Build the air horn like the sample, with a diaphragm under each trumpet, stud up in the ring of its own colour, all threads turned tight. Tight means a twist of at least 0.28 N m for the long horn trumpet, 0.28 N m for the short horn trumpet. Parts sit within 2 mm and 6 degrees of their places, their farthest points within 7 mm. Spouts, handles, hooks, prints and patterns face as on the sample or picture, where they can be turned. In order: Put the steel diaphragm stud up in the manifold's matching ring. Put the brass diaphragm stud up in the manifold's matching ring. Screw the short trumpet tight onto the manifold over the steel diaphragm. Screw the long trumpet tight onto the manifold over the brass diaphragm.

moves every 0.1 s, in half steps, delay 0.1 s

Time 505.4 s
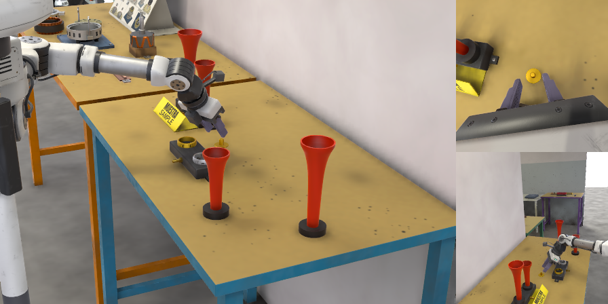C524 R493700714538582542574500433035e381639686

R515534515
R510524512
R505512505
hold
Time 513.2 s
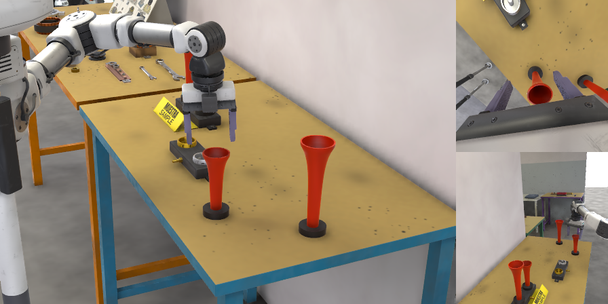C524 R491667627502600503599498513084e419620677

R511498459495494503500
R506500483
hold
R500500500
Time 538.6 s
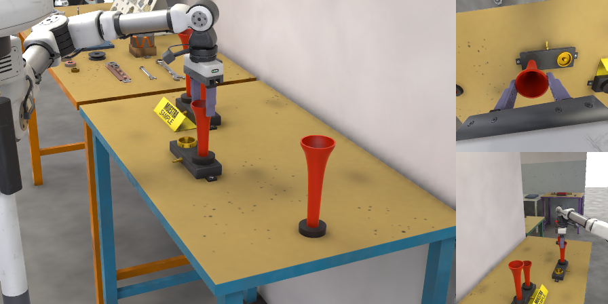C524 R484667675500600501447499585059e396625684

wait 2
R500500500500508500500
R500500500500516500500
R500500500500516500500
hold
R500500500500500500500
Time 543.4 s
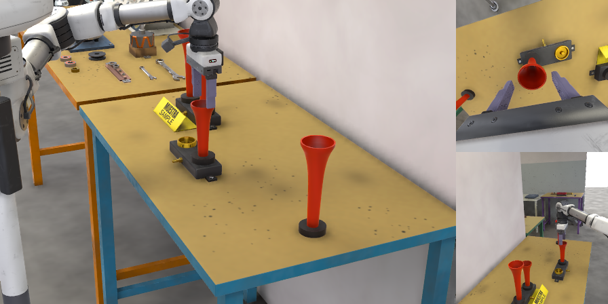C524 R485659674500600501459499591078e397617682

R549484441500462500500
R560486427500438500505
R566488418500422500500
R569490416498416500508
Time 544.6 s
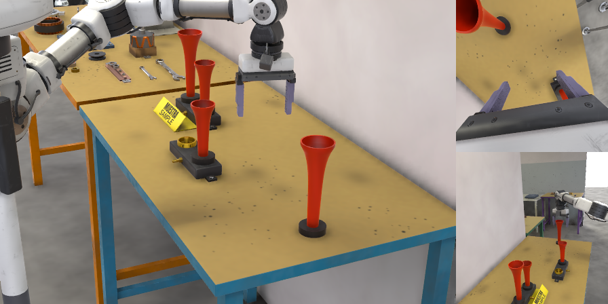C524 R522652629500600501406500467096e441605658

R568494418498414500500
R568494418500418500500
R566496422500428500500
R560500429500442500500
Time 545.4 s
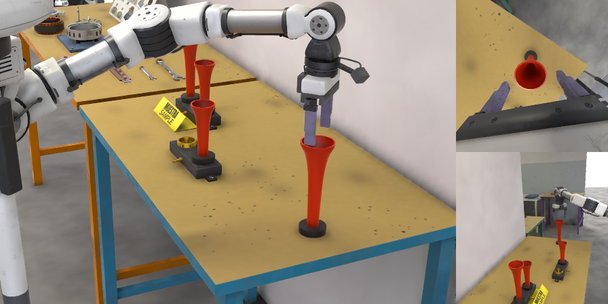C524 R545651601500600500462500408096e461607631

hold
hold
R499506504500500500497
R499516506500500500492
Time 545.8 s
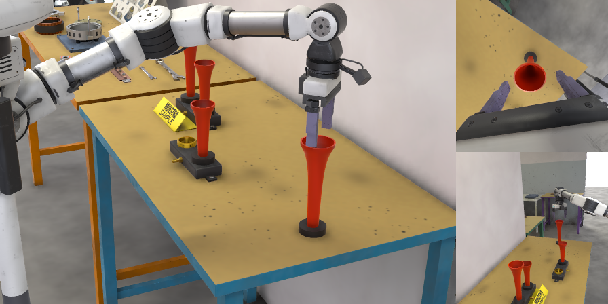C524 R545652601500600500462500408096e461607631

R498528508
R498534508500500500489
R499530504
R500520500
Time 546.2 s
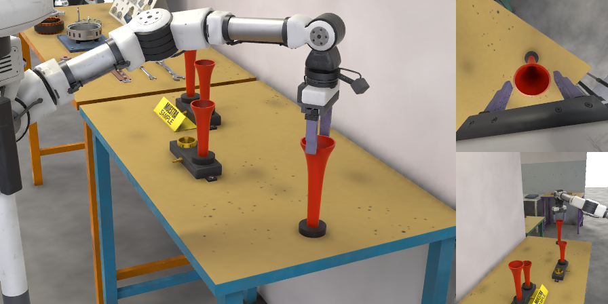C524 R545659603500600500462500408085e461609634

R500510500
hold
hold
hold
R500500500500500500482
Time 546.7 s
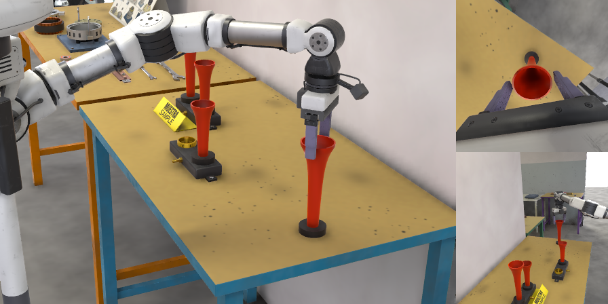C524 R545660603500600500462500408085e461610634

hold
hold
hold
hold
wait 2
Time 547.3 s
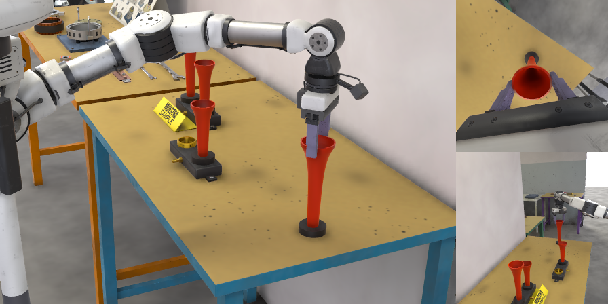C524 R545660603500600500462500408070e461610634

hold
R498486502500500500496
R496472507500496500500
R483462531500482500500
R469462559500466500500
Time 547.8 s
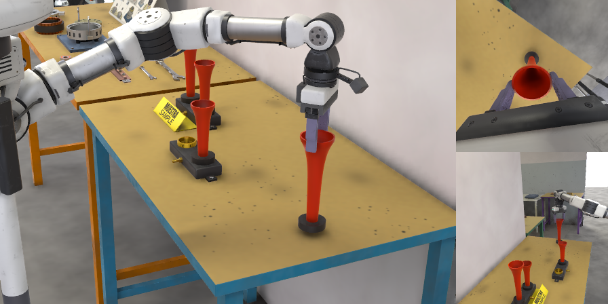C524 R544655605500600500467500406070e459607636

R458468581500440500500
R455474589500418500500e447484564
R455480589500410502500e449488559
R454486590500408502500e449494557
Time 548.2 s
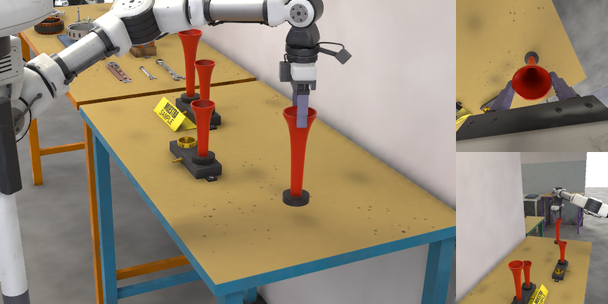C524 R534649624500600500521500402070e448603649

R452488590500408502500e448498554
R452490590500408502500e442498551
R452490590500408502500e447504548
R452490590500408500500e446500544
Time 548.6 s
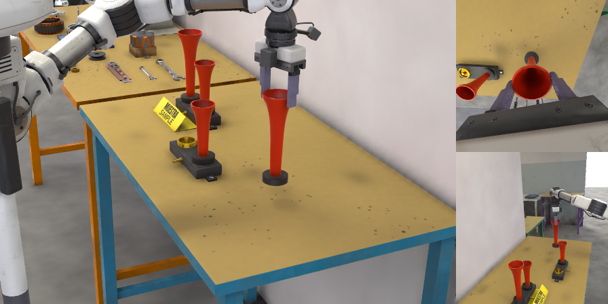C524 R524646643500600500578500438070e436602660

R452492590500408500500e443490535
R450492590500408502500e446496532
R450494590500408502500e450506532
R450496590500408502500e449500528
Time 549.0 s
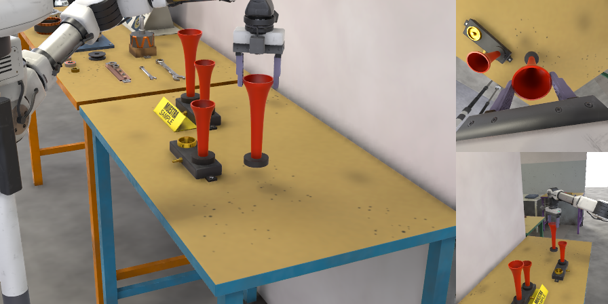C524 R513645663500600500600500502070e424602668

R449494587500408502500e449490520
R447494585502408502500e450490516
R443496584502408502500e450506522
R440498581500410500500e446506523
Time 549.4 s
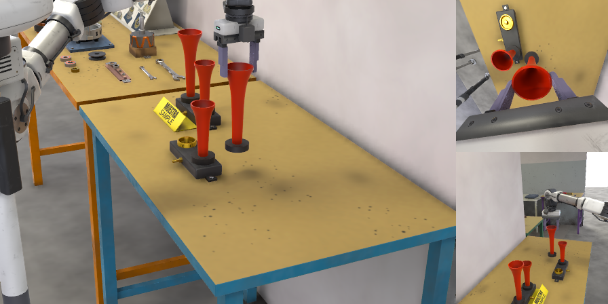C524 R502644681500600500575500566070e413601672

R432500571500422500500e437498517
R426500558500440500500
R441502537500464500500
R463504521500486502500
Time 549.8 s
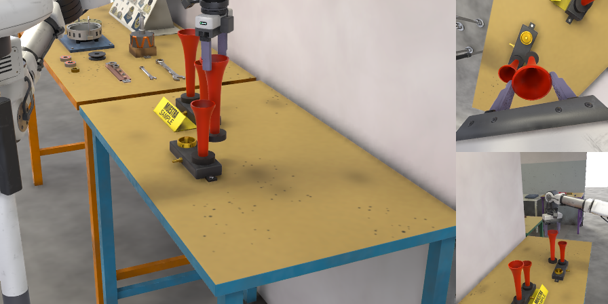C524 R487644694501600500539499592070e400601676

R484502509
R495500503500500500500
hold
hold
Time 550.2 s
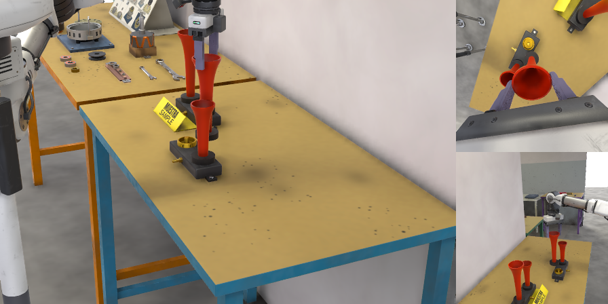C524 R485644695500600500537500593070e398600676

R489502504
R473504511
R455504519
R444506523
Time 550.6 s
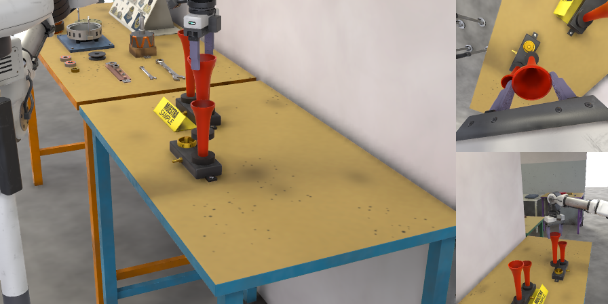C524 R480645697500600500538500593070e393600676

R451512518
R466518513
R484520507
R495520503
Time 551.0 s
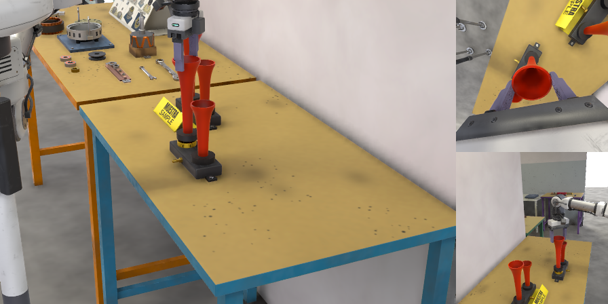C524 R472648700500600500538500593070e385601677

R498518502
R498514500
R500508500
hold
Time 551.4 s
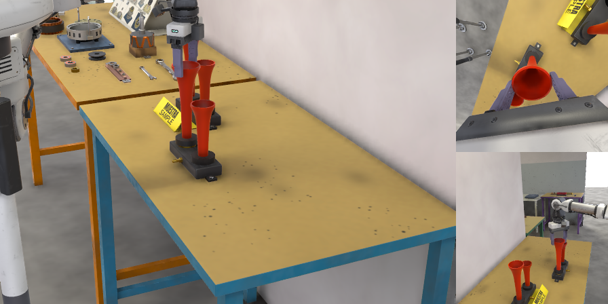C524 R472651700500600500538500593070e385603678

hold
R499504504502526500500
R499504504502558500500
R499504504502584500500
R499502504502602498500
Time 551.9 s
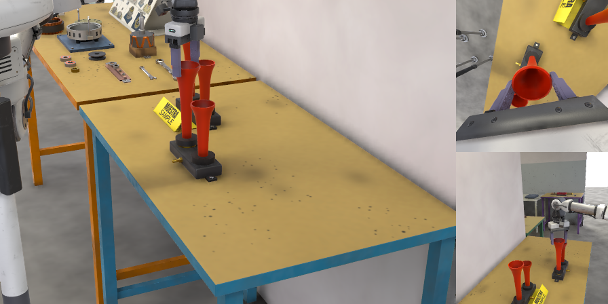C524 R472651700500600499562501578070e385605679

R502502502502612498500
R502502502502612498500
R502502502501612496500
R502502502501614496500
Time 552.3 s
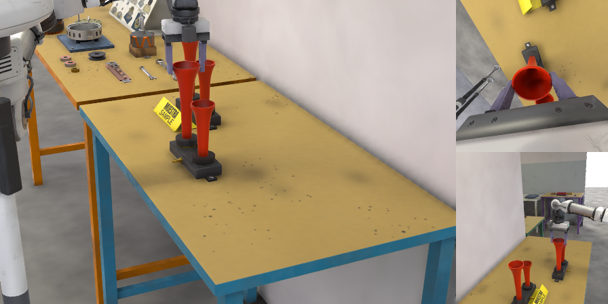C524 R472651700499600500600501509070e386609681

R502502502501614496500
R504502501501612496500
R504502501499612496500
R504502501499614496500e497512503
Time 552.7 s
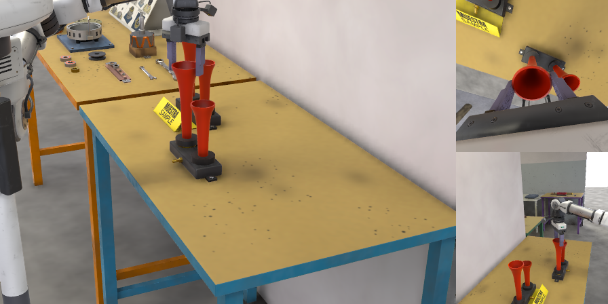C524 R472651700498600501574502433070e387613682

R504502501499614496500e494502501
R504502499499614496500
R502502498497612495500
R502502498497612497500e496500499
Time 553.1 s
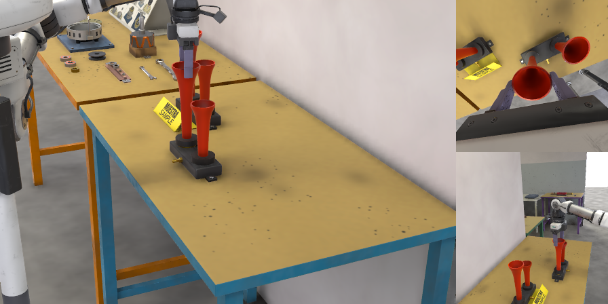C524 R472651700499600502499502400070e387615682

R502502498497614497500
R502502498498614500500
R502502498498612500500e502508502
R500502498498612500500e498488498
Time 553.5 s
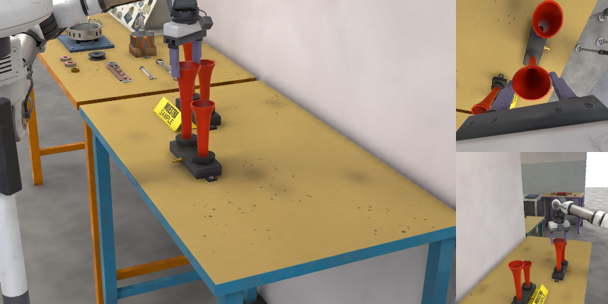C524 R472651700500600501425501434070e386615682

R500502498498612500500
R500502498500612500500
R500502498500612500500e500500500
R500502498500612500500e497492497
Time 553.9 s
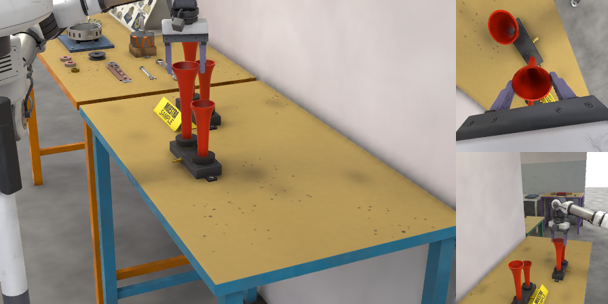C524 R472651700500600500401500511070e386614682

R500502498500612500500
R498502498500610500500
R498502500500594498500
R498502500500572498511
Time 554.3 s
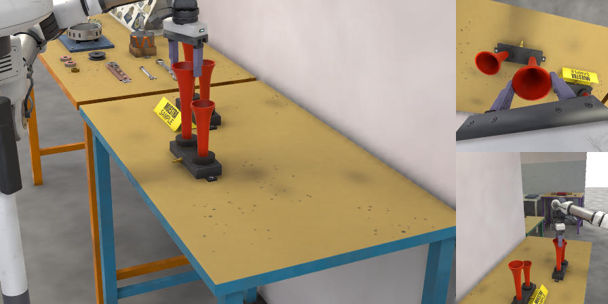C524 R472651700500600500439500579070e387616683

R500502500500542498500
hold
hold
hold
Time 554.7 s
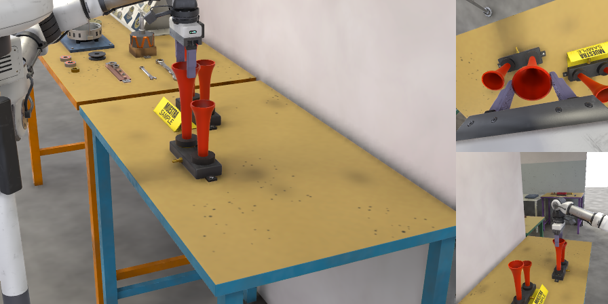C524 R472651700500600500462500592079e387617683

hold
hold
hold
R500500500500472500500
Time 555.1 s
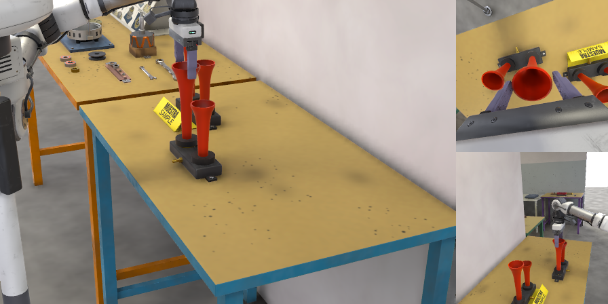C524 R472652700500600500459500591081e386617683

R500500500500444502500
R500500500500418502500
R500500498500402500500
R500498498500394500500
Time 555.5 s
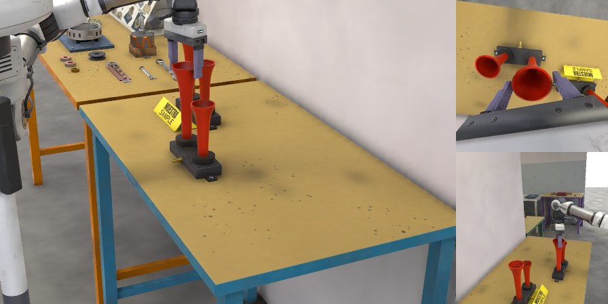C524 R472652699500600500418500557081e386615682

R500500500498392500500
R500500500498392500500
R500500500500392500500e496472491
R500500500500392502500
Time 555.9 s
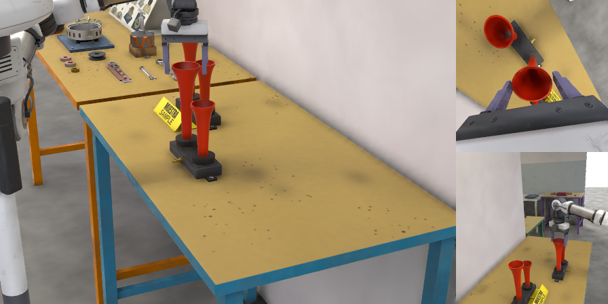C524 R472652699500600501404500471081e385610681

R500498500498390500500
R502498500498392500500
R500500502500392500500
R500500500500392500500e499490496
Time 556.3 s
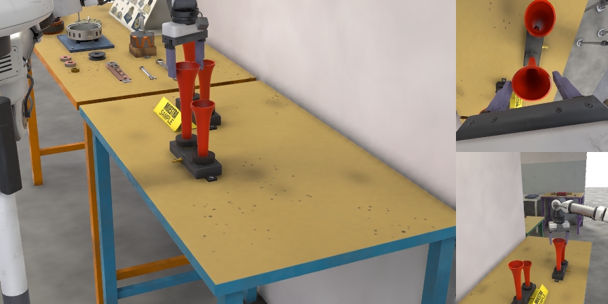C524 R472651700500600500446500416081e385605679

R500500500498392502500e500502500
R500500500498392502500
R500500500500392500500e500504502
R500500500500392500500
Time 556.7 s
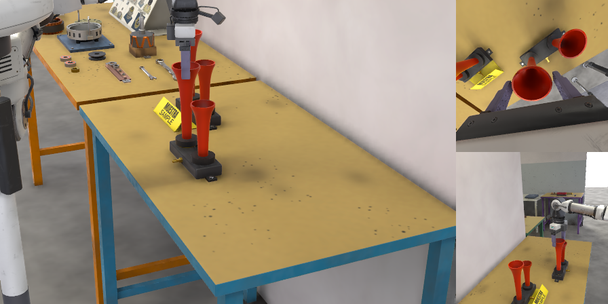C524 R472651700500600500524500403081e385605679

R500500500500392500500e500496498
R500500500500392502500e502504502
R500500500498392502500
R500500500498392500500e500500500
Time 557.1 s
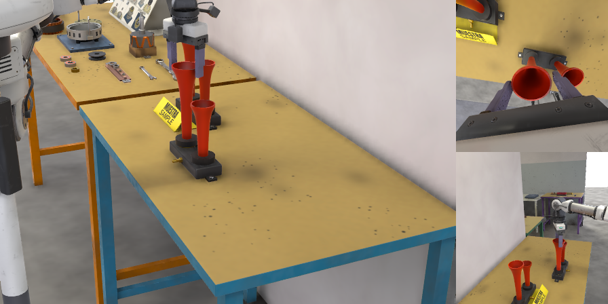C524 R472652700500600500587500450081e385604679

R500500500500392500500e500504502
R500500500500392502500
R500500500500392502500e502502500
R500500500500392500500
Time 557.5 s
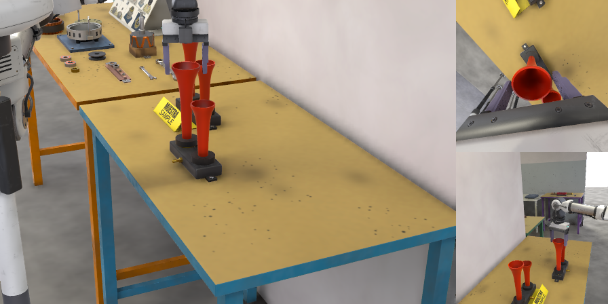C524 R472651700500600500596500528081e385604679

R500500500500392500500e499492496
R500498500500390502500e502504502
R502500500498394500500
R502502500498410500500
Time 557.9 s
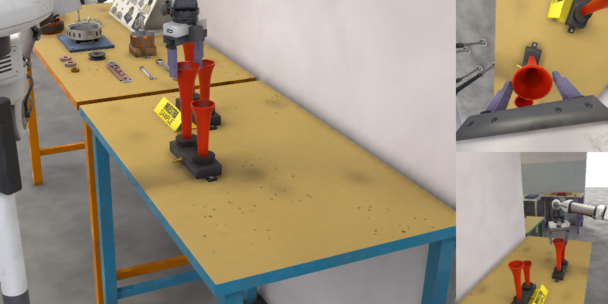C524 R473652700500600500546500589081e385604679

R498500500500430500500e499488494
R500500500500460500500
R500500500
hold
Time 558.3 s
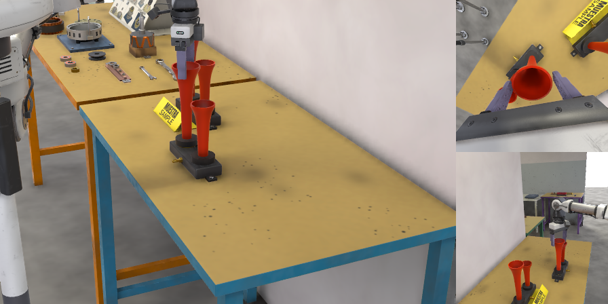C524 R472652700500600500515500599081e385603678

hold
R500500500500500500485
hold
hold
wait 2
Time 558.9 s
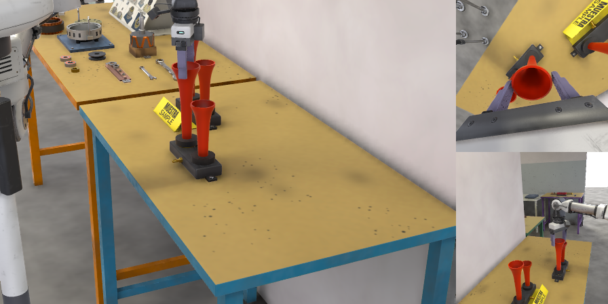C524 R472652700500600500515500599070e385603678

hold
R500500500500516500495
R500500500500542500500
R500500500500568500500
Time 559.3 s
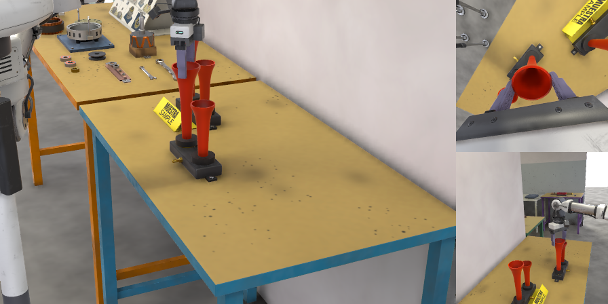C524 R472652700500600500529500596070e385604678

R500500500502590500500
R500500500502604500500
R500500500502608498500
R500500502500608498500
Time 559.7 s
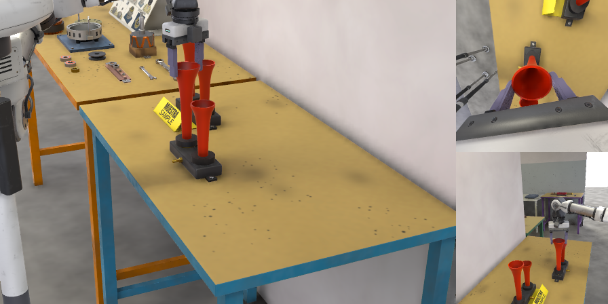C524 R472652699499600500585501552070e386608680

R502502502500608498500
R502502502501608496500
R502502500501610496500
R502502500501610496500
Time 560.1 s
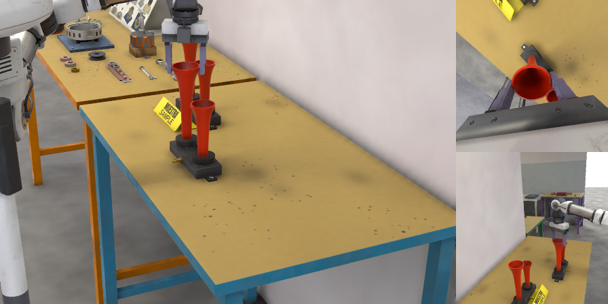C524 R472652699499600500593501464070e386612681

R504502501501608496500
R504502501501608496500e498504502
R504502501499610496500
R504502501499610496500
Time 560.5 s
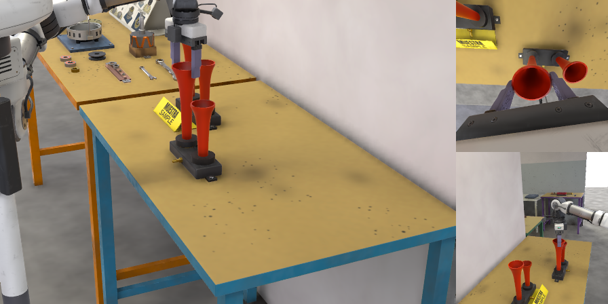C524 R472652700498600501548502412070e387614682

R504502499499608496500e497512503
R504502499499608496500e494492499
R504502499497610495500
R504502499497610497500
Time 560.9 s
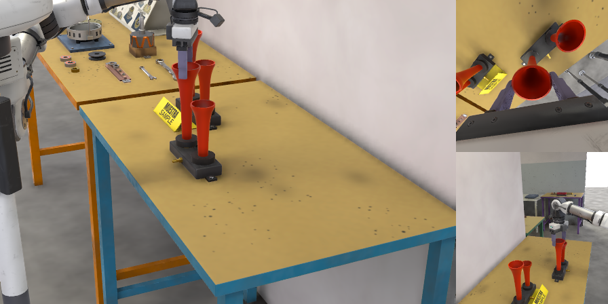C524 R472652700499600501460501408070e386614682

R505502497497608497500e500502500
R503502497498608498500e498490498
R503502497498610500500
R503502497498610500500
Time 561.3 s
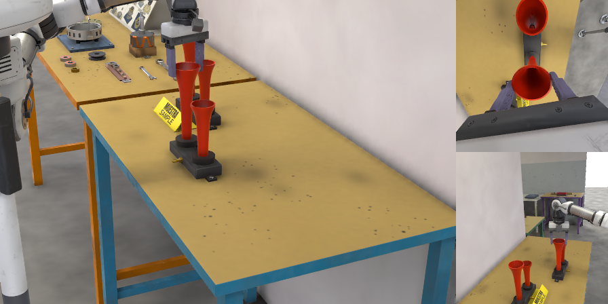C524 R472652700500600501406500466070e386614682

R503502497498608500500e502502500
R503502497498608500500e499488496
R501502496500610500500
R501502496500610500500
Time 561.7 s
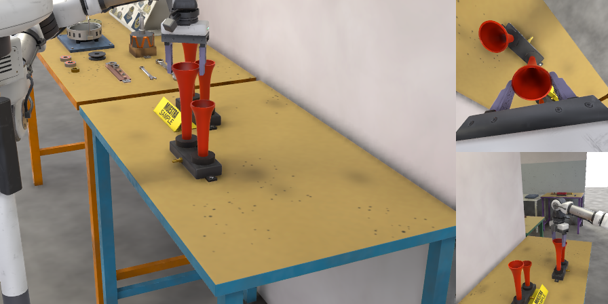C524 R472652700500600501406500535070e386614682

R501502496500610500500
R500502498500600498500
R500502498500582498500
R500502498500554498512
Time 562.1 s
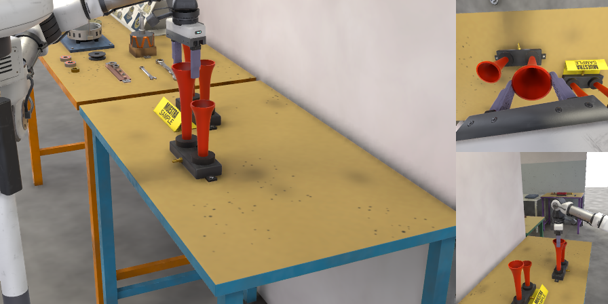C524 R473652700500600500453499588070e387618683

R500502498500524498500
hold
hold
R498500500500500500500
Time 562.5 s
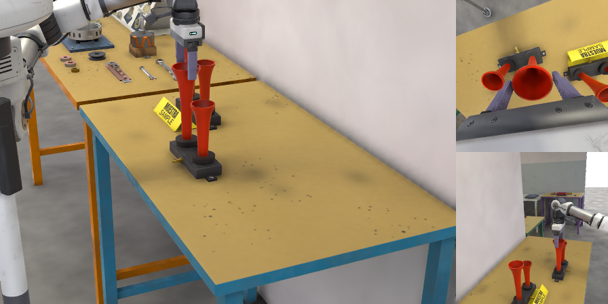C524 R473652699500600500463500593082e387618683

hold
hold
hold
R502500500500472500500
R502500500500442500500
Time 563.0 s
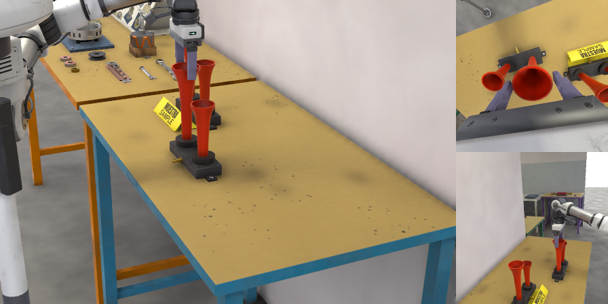C524 R472652699500600500461500592082e387618683

R500500500500418500500
R498500500498400500500
R500500500498392500500
R502500500500392500500
